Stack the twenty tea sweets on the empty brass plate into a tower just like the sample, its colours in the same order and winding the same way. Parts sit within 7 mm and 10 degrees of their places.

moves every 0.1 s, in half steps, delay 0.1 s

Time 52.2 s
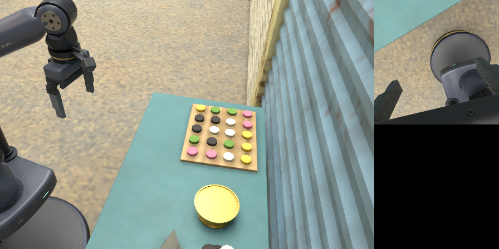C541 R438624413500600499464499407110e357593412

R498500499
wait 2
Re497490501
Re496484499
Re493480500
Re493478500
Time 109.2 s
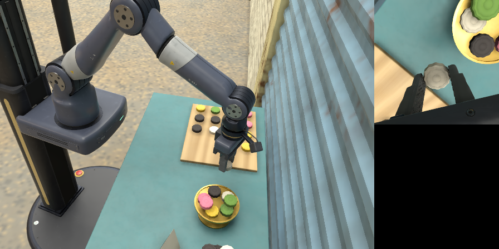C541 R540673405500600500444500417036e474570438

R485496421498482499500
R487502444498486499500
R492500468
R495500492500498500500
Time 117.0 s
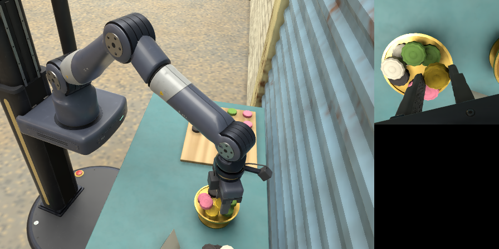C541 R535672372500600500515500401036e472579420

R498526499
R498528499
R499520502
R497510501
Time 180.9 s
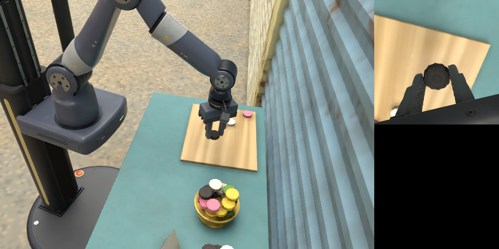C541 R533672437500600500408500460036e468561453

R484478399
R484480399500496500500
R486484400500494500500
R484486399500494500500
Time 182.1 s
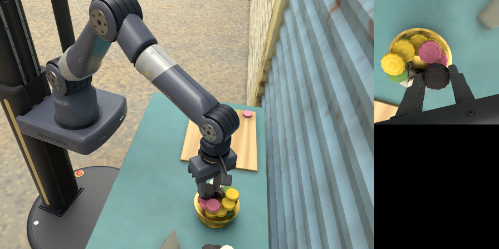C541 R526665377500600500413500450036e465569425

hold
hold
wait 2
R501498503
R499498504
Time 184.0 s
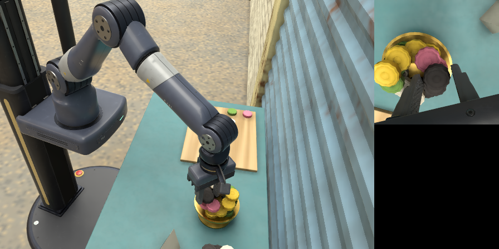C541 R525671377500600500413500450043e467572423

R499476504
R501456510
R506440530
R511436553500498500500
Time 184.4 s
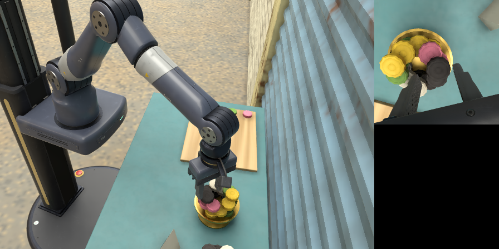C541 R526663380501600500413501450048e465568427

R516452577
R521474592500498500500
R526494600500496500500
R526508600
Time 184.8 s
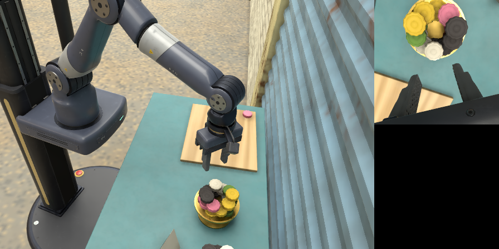C541 R531657399500600500414500448048e464562437

R524516599500498500500
R524520599
R525524597502498501500
R523528596
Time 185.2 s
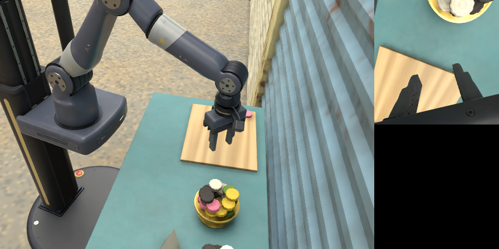C541 R537662421500600500415500447048e467561446

R523530593501496498500
R523532596
R523532596500498500500
R524532595500498500500
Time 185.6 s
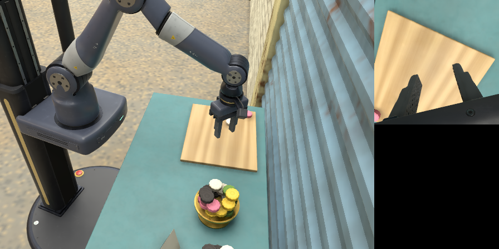C541 R542668440500600500416500446048e470563453

R524534595
R524534592501498498500
R523534593503496499500
R523532596
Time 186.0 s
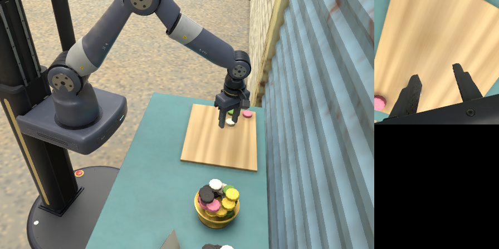C541 R548677464500600500417500444048e478569464

R524530592500498500500
R524530592500496500500
R522528591
R522524588501498498500
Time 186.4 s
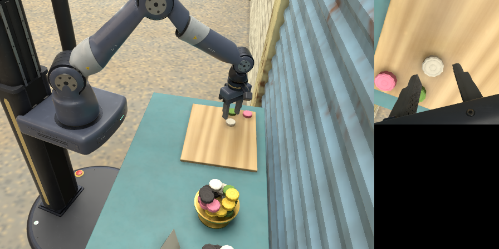C541 R554684484500600500418499442048e485576474

R518516571501498498500
R512508551
R506502528
hold
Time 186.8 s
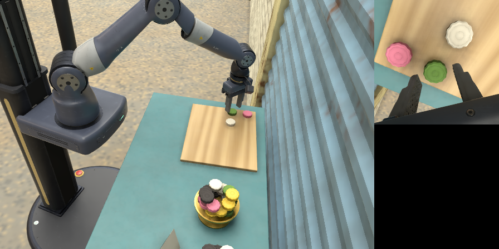C541 R557687497500600500419500441048e487581481

hold
hold
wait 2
R498498496
hold
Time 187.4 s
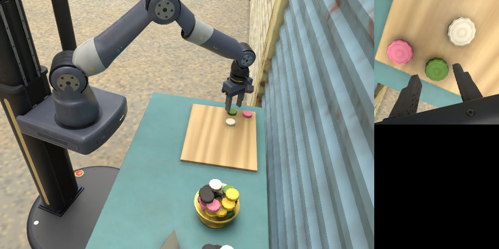C541 R557687497500600500419500441048e487581481

hold
hold
R497516501500496500500
R497530501500492500494
R498526499
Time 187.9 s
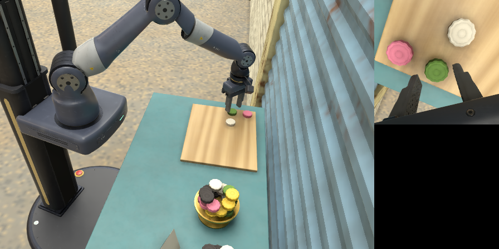C541 R557688496500600500420500441048e488581481

R498512499
hold
hold
R498498499500500500492
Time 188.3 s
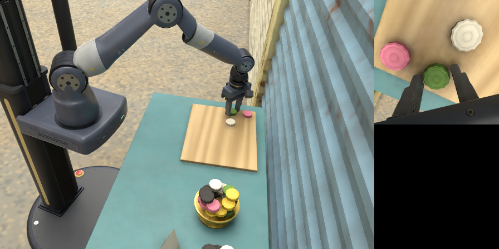C541 R557692496500600500421500439042e489583481

hold
R497494498
R494480487
R492462471500500500497
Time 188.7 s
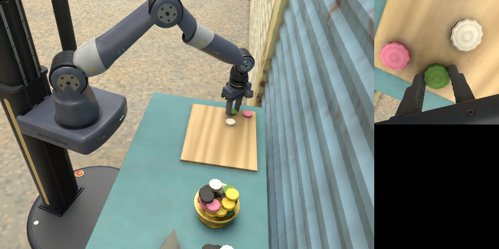C541 R557692496500600500421500439037e489583481

R488454449500494500497
R485452428500490500500
R481456411500490500500
R479462403500488500500
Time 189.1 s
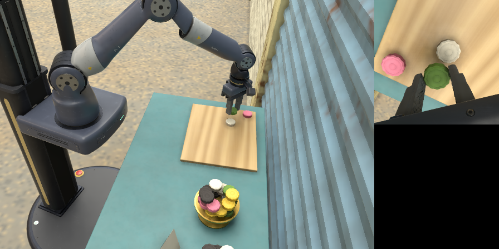C541 R555683486500600500423500436037e485576475

R479466400500488500500
R479468400500488500500
R478470398500488500500
R480474399498488499500
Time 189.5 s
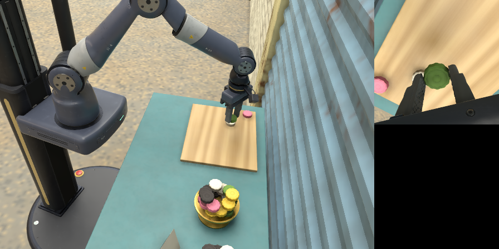C541 R551675464500600500430500429037e479570464

R479476396498488499500
R480478399500490500500
R478480398500490500500
R479482396500488500500
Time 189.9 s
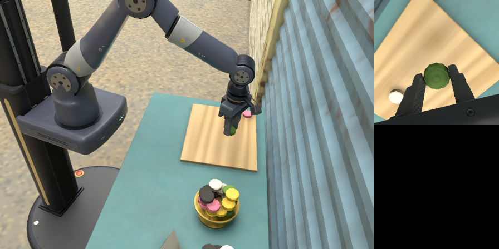C541 R547670442500600501436501423037e475566454

R479482396499488502500
R479484396497488501500
R479486396498488499500
R478490398500488500500
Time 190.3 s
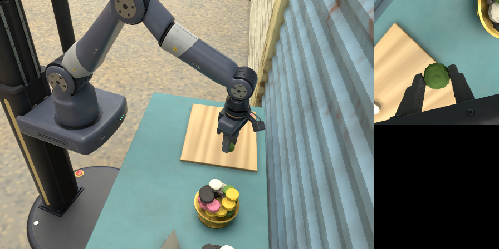C541 R542666416500600500444500417037e472567441

R480494399500490500500
R481496404498490499500
R484498423498490499500
R487500446500492500500
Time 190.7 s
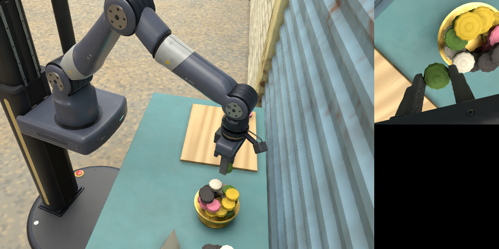C541 R538665394500600500452500413037e471571431

R494500472
R497500491
R497498501497498501500
hold
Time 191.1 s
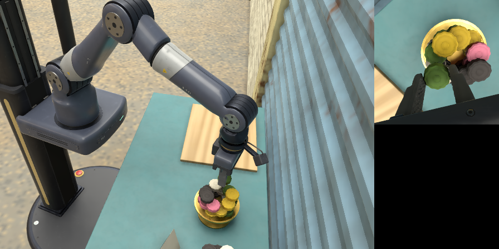C541 R537666389500600501454501411037e471572429

R499498502
hold
hold
R499498502
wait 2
R499500502
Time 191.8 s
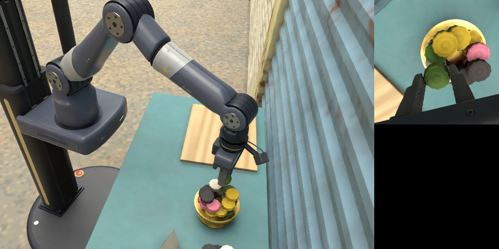C541 R538665389500600500455499411037e471572430

hold
hold
R497510501501500498500
R499524502
R500526500
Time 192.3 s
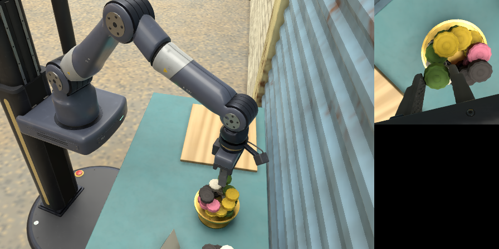C541 R538668389500600500454500411037e472573429

R499518502
R497510501
R497504501500500500507
hold
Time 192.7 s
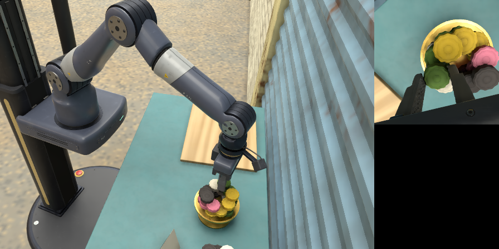C541 R538671389500600500455500411037e473574429

hold
hold
R498494499500500500504
R499476502
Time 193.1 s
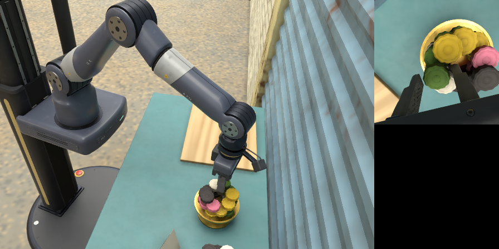C541 R538672389500600500454500411044e473574429

R500452507
R503430521500496500500
R509422537500490500500
R519434562500488500500
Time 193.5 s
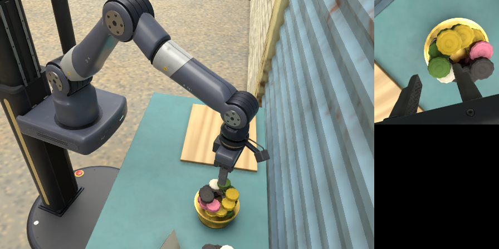C541 R538662391500600500455500410048e471570431

R527458584500488500500
R529484598500488500500
R532504602500488500500
R532520602500488500500
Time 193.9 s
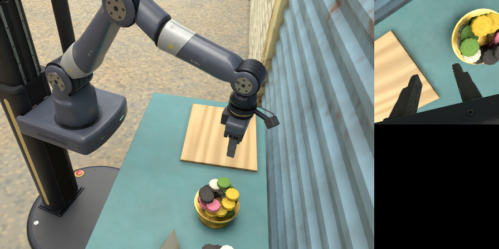C541 R545653411500600500465500406048e471566443

R529528598500488500500
R529532595503488499500
R531538596503488499500
R529542595500488500500
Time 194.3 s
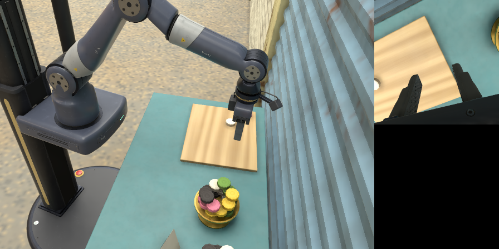C541 R551658430500600500473500404048e475567449

R528542592500488500500
R527542591501488498500
R530544593501488498500
R528542592501488498500
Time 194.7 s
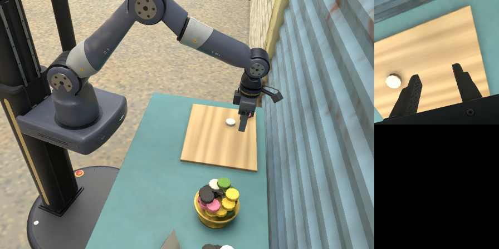C541 R559670454500600500483500401048e483574461

R528542590501488498500
R529542591501488498500
R530542593500488500500
R529538591500488500500
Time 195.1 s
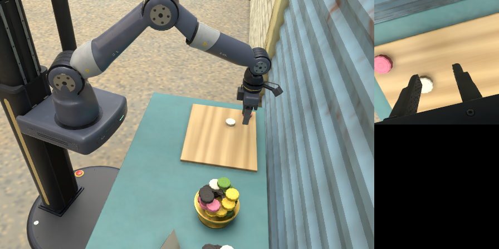C541 R565678472500600500491500400048e489580468

R527532587501488498500
R521522571501490498500
R516512553501492498500
R508504529
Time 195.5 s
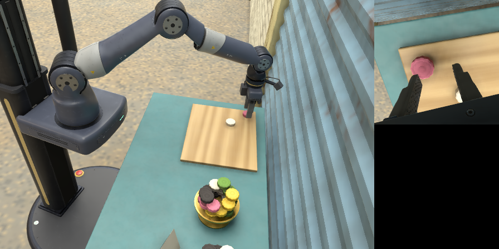C541 R571686492500600500500500400048e495592479

hold
hold
hold
hold
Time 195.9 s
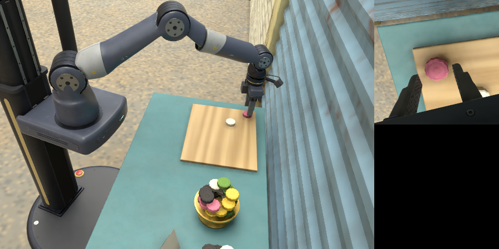C541 R572687494500600500501500400048e495593479

hold
R498496496
hold
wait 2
R498516499500498500500
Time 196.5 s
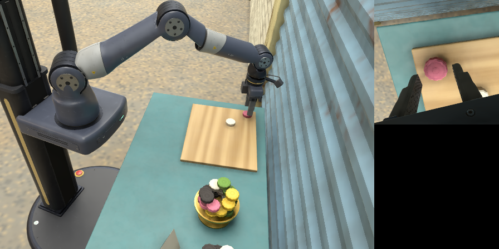C541 R572686494500600500501500400048e495593479

R500532500500498500495
R500528500
R498512499
hold
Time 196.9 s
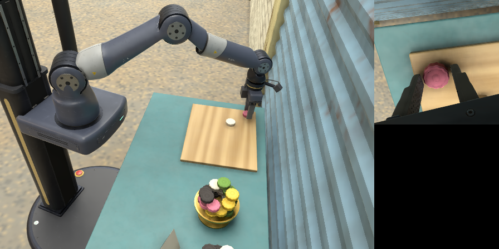C541 R572692494500600500502500400043e496595480

hold
R498496499500500500492
hold
R497496498500500500497
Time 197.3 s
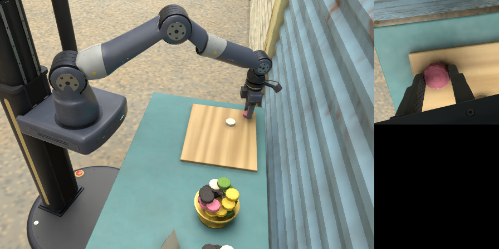C541 R572692494500600500502500400036e496596480

R493482486
R488466466
R479458441
R473458420500498500500
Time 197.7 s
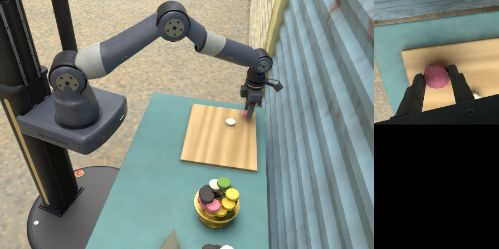C541 R571687489500600500502500400036e495592478

R470458407500496500500
R468464403
R467466397500496500500
R465468396
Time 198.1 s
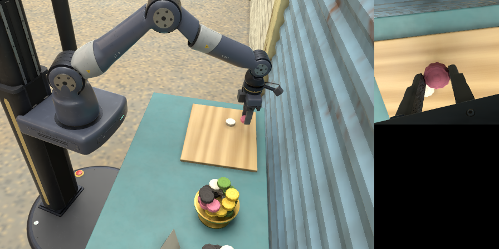C541 R564678466500600500505500400036e488579465

R465470396500498500500
R465472399499496502500
R466472394499496502500
R467476397
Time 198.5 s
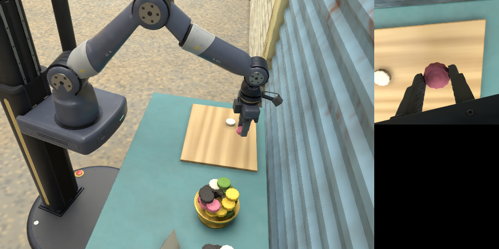C541 R557673446500600500507500400036e483574457

R465478396500498500500
R467478397500496500500
R467480397498496499500
R466482394498496499500
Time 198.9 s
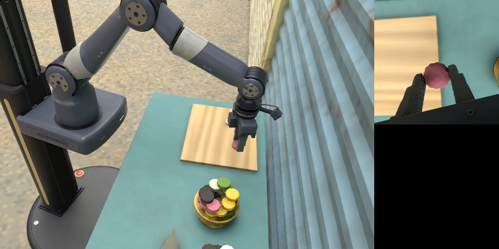C541 R550668420500600500510500400036e477571444

R465484396
R465486396500498500500
R465488396500496500500
R467492397
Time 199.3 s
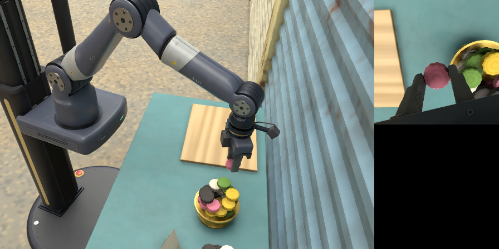C541 R543665399500600501512501401036e474571436

R468496398499496502500
R471498405
R474502423498498499500
R479504444498498499500
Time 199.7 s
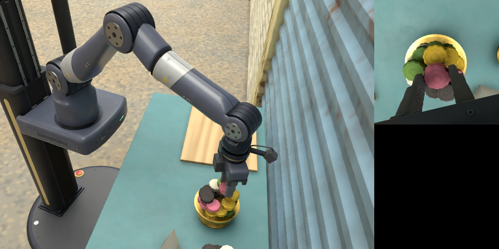C541 R537665378500600501514501401036e472575425

R490502472
R497500491
hold
hold
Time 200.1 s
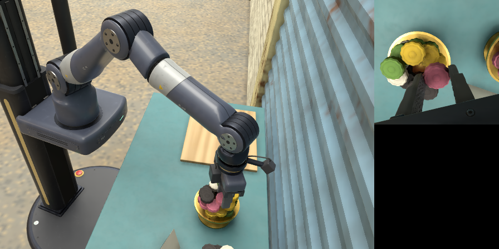C541 R535665372500600500515500401036e471578421

hold
hold
R498500503
R499500504
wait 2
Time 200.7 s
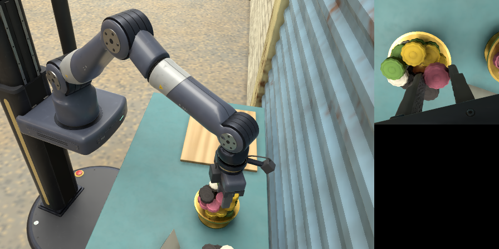C541 R535666372500600500515500401036e471578421

hold
R497510501
R497524501
R497526501
R499518502
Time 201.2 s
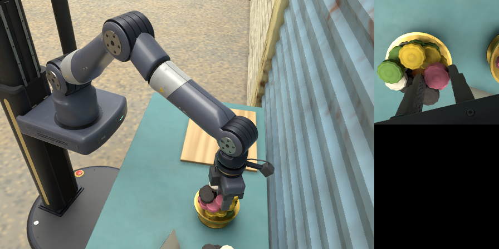C541 R535669372500600500515500401036e472579421

R499508502
R497504501500500500507
R497500501
hold
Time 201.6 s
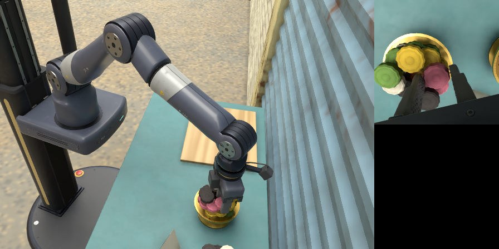C541 R535671372500600500515500401043e473580420

hold
R499494502500500500505
R498476503
R498452506
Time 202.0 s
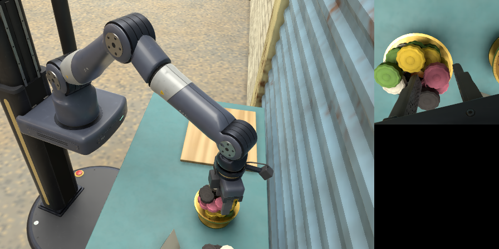C541 R535670373499600500515500401048e472579421

R501430520500498500500
R505422539500494500500
R510434566500494500500
R512456589500494500500
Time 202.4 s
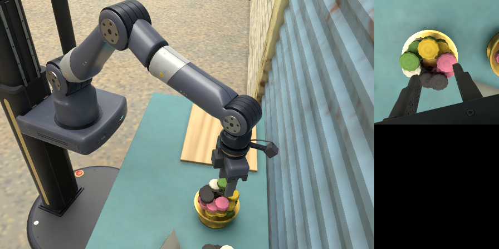C541 R536656379500600500518500402048e470574425

R514484600500494500500
R517504602
R516520601501496498500
R516528601501494498500
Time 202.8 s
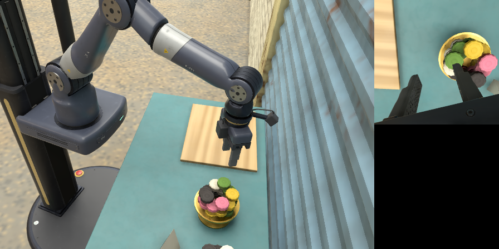C541 R540654401500600500521500402048e468566436

R516532601500494500500
R517538599502494501500
R515540598502494501500
R513542597500494500500
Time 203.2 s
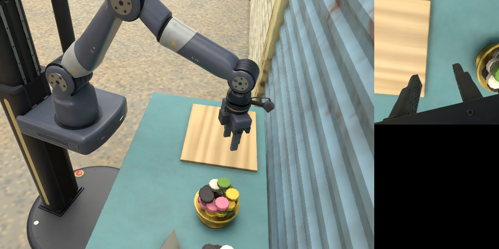C541 R544663426499600500526500404048e472565447

R516542594501494498500
R516544594501494498500
R514546595500494500500
R514544595
